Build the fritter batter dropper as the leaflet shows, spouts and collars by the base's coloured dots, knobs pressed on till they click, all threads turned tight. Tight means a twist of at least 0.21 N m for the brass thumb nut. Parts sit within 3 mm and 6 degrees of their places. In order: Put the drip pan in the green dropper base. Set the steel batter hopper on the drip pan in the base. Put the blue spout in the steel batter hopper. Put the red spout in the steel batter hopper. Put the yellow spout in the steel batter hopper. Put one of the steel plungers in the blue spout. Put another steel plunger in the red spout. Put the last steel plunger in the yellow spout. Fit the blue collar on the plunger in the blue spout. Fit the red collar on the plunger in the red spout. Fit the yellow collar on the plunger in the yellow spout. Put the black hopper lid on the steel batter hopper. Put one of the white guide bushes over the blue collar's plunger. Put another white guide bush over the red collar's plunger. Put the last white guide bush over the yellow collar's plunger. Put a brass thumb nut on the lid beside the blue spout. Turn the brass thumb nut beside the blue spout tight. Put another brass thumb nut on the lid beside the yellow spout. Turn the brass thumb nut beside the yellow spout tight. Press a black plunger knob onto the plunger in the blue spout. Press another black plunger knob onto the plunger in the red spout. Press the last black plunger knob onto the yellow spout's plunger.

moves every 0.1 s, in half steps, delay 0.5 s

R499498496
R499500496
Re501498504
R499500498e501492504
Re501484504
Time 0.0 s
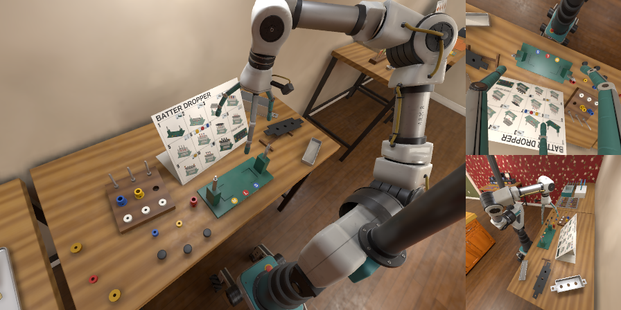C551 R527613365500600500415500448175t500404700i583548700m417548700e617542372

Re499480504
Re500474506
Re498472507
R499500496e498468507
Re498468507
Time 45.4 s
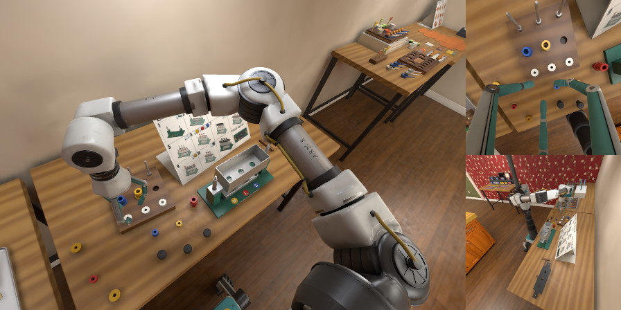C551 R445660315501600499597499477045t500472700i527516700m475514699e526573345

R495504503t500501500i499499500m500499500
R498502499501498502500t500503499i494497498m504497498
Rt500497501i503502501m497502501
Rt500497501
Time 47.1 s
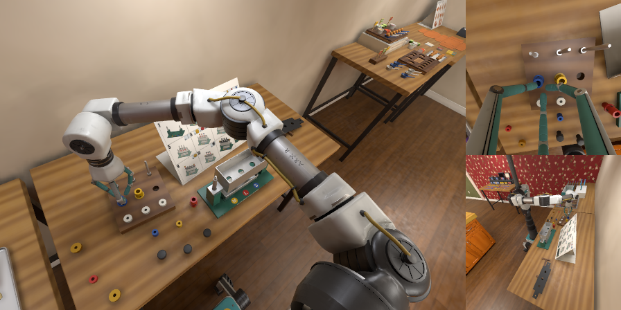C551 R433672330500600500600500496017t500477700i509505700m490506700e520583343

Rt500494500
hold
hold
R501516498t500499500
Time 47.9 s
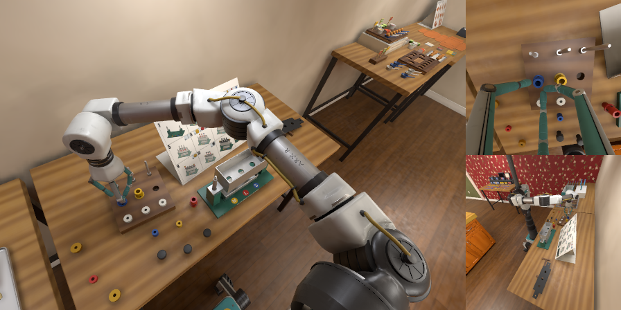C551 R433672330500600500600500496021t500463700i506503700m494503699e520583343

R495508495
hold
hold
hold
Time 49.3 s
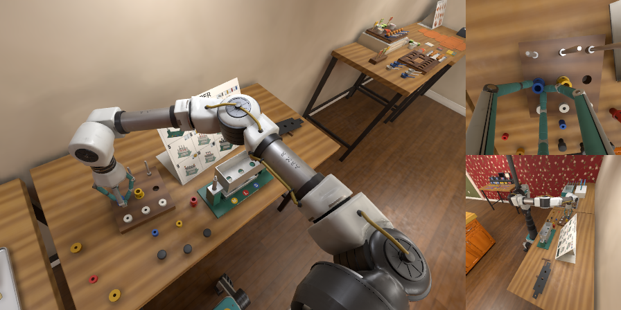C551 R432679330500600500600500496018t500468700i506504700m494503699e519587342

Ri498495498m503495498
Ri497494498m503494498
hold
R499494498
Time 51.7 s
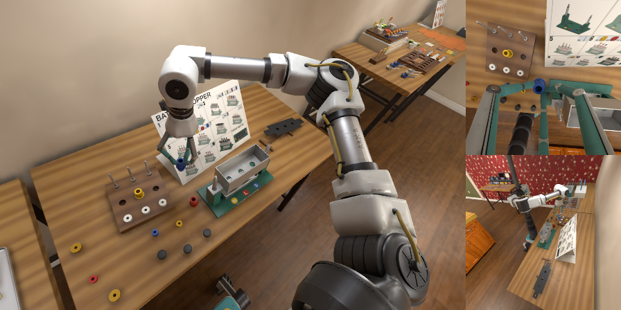C551 R485640349499600501596500529015t500472700i506504700m494504700e575567358

R638502544499474498500
R631518542499476498500
R609538536499480498500
R579556525501484498500
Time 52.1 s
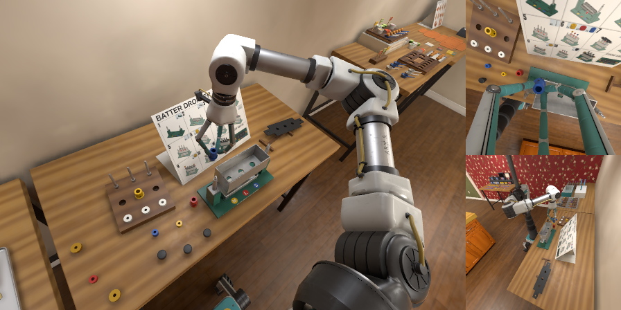C551 R511634358499600500590501544015t500472700i506504700m494504700e600569356

R545570513
R520574505
R506558498
R499538498
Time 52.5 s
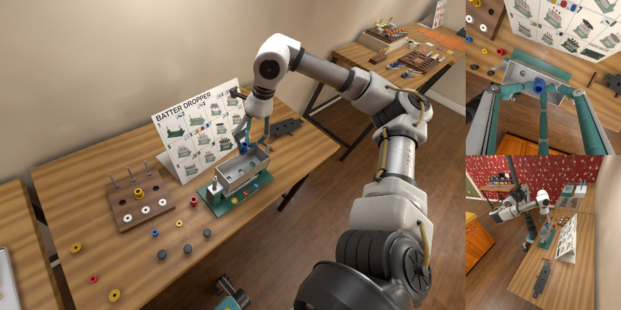C551 R536634368499600500582501558015t500472700i506504700m494504700e622576349

R499520496
R499508496
R499502496
hold
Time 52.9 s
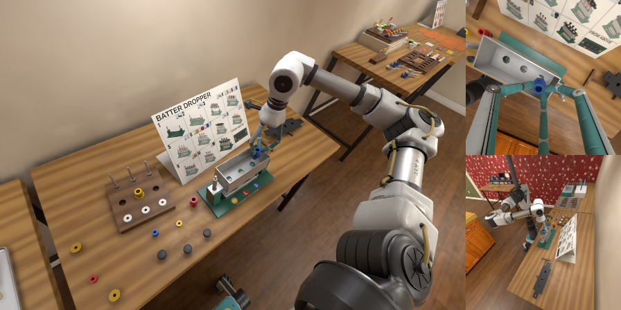C551 R547646371500600500577500564015t500472700i506504700m494504700e631582344

hold
hold
hold
hold
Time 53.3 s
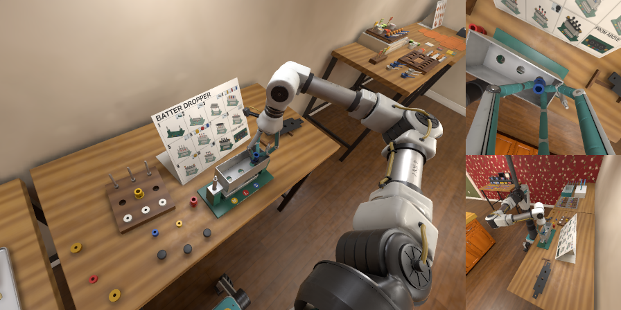C551 R547652372500600500577499564015t500472700i506504700m494504700e632584344

R499498498
R501502496
R501506496498498501500
R500510494
R499512496
R499512496
R499510496
R501510496
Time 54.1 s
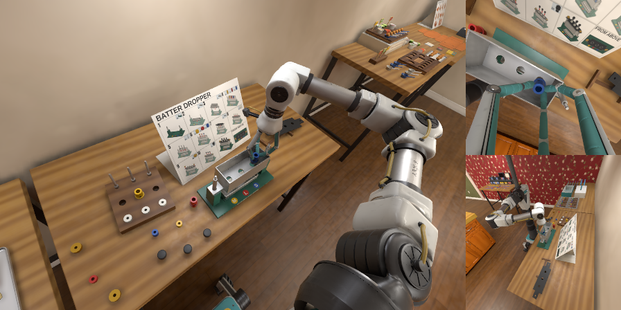C551 R547653372500600500577499563015t500472700i506504700m494504700e632584344

R501510498
hold
R499502496t500507499i499499500m502495499
Rt500508499i498499500
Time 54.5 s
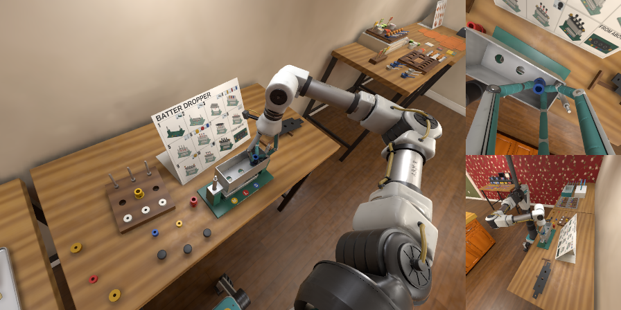C551 R547655371500600499577500564015t500472700i506504700m494504700e632585344

Rt500509498
Ri496496499
Rt500496500i496495498m500499499
Rt500495500i496494498
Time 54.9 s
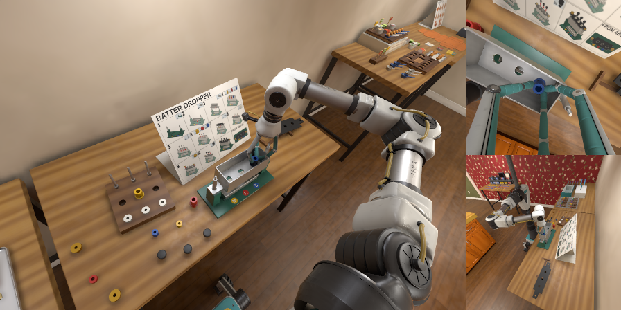C551 R547657371500600499577500564015t500472700i506504700m495504700e632585344

Rt500495500i497494498
Rt500495500
Rt500494500i499500499
Rt500494500i500503500
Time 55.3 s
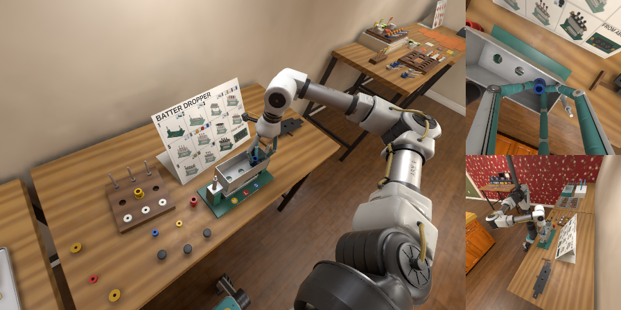C551 R547657371500600499577500564015t500473700i506505700m495505701e632585344

hold
Rt500499500
Rt500501500
hold
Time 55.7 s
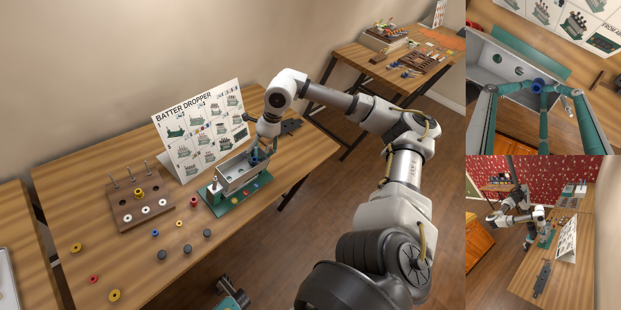C551 R547657371500600499577500564018t500465700i505500699m495504700e632585344

hold
R499470498
R499442498
R499416496e499482498
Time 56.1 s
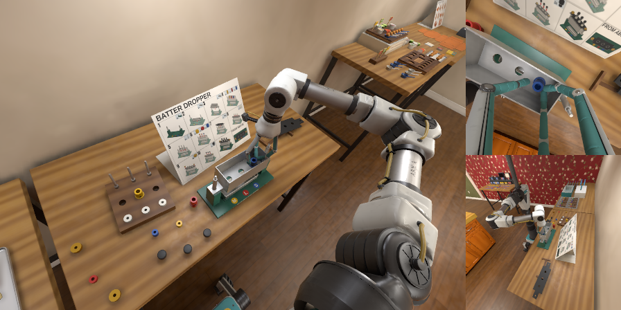C551 R547657371500600499577500564022t500460700i506502699m495504700e632585344

R492410492e494476502
R469420477500504500500t500501499e478472512
R440438460502506499500e462466520
R407454438500508500500e434464534
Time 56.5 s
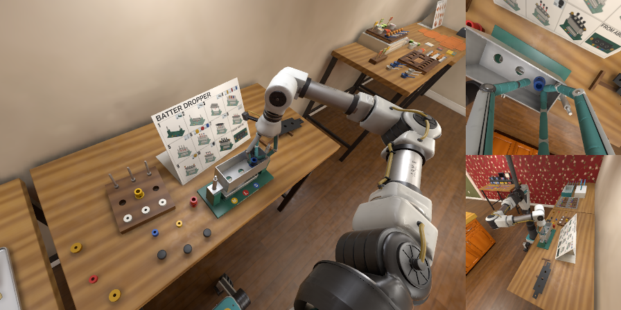C551 R547655371500600499577500564022t500461700i506503699m494504700e632585344

R384464421500510500500e411458540
R371478412500512500500
R367492411500512500500
R369510410500512500500
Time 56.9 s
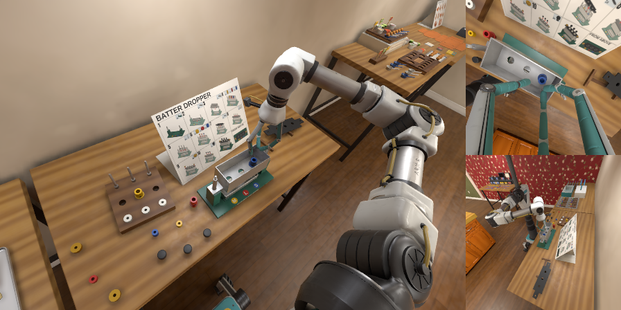C551 R544640369500600499578501563022t500461700i506503699m494504700e630581345

R374528413499512502500e381480527
R386554422499512502500e390494521
R406578434499510502500e405512517
R436606455e429536514
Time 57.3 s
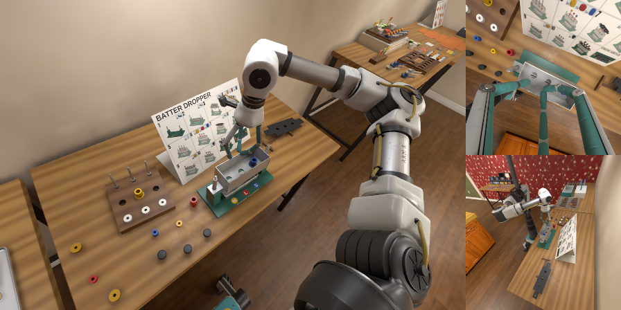C551 R524635356500600500582500558022t500462699i506503699m494504700e614573352

R464624472e458550513
R486624487501502502500
R496610493
R499580496
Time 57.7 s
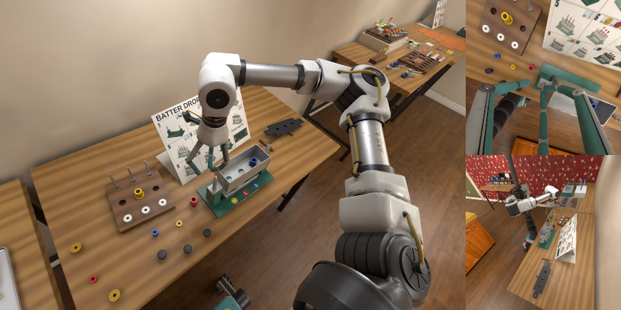C551 R501641341501600500586500552022t500462699i506503699m494504700e590568358

R499550498
R499524498
R501510498
R501504498
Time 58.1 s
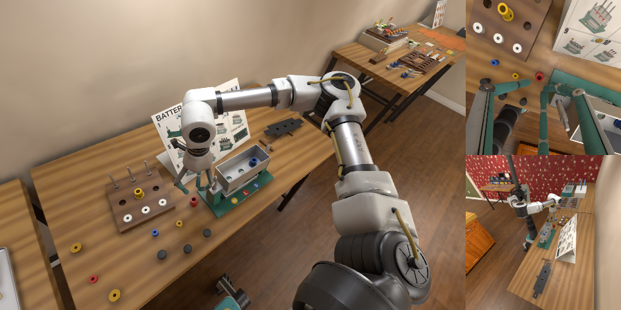C551 R494663336500600500587500550022t500462699i506503699m494504700e579575360

hold
hold
R499498496
hold
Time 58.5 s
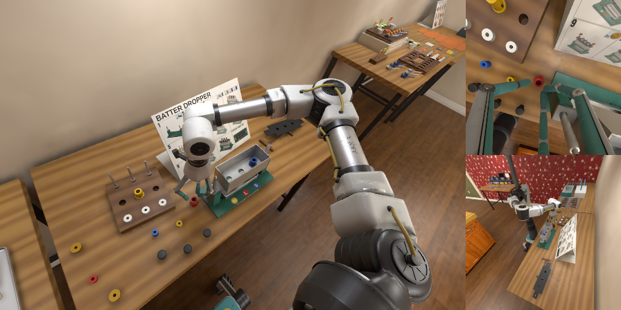C551 R494673336500600500587500550022t500462699i506503699m494504700e577580361

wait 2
R501516498
R502532499
R500538500
R498530499
R495520495
R494508493
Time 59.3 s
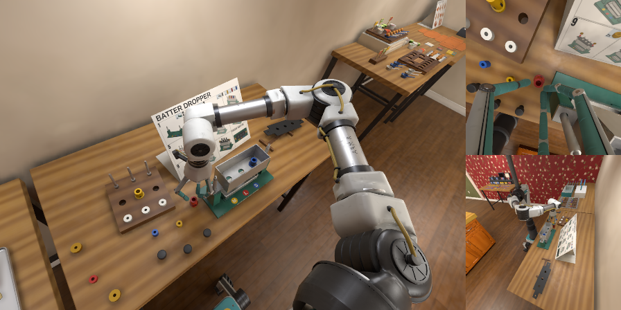C551 R494673336500600500587500550022t500462699i506503699m494504700e577581361

hold
hold
R499498496
hold
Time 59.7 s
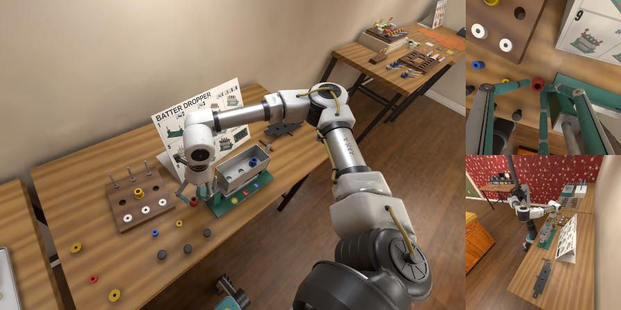C551 R494679337500600500587500550022t500462699i506503699m494504700e577584361

hold
hold
hold
Rt500505501
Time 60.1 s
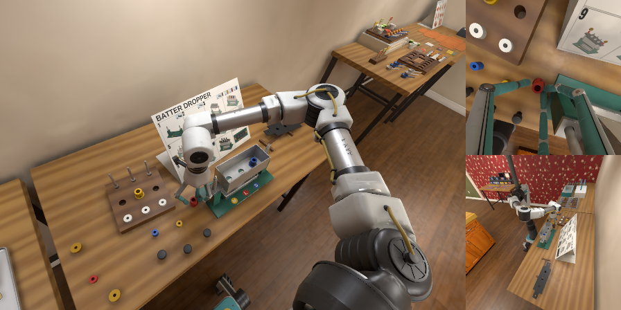C551 R494681336500600500587500550022t500462699i506503699m494504700e576585361

hold
Rt500505500
Rt500506500
Rt500506500
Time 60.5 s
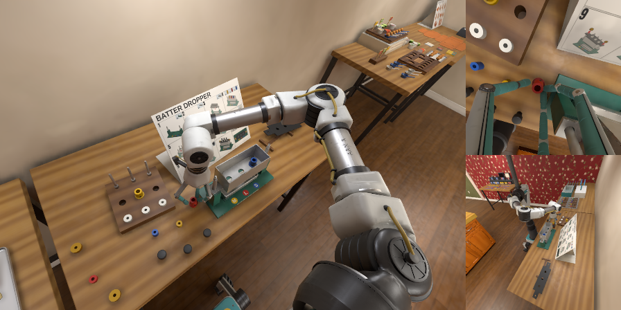C551 R494681336500600500587500550022t500462699i506503700m494504700e576585361

Rt500506500
Rt500507499m500498500
Rt500509498m501497499
Ri498498499m501495499
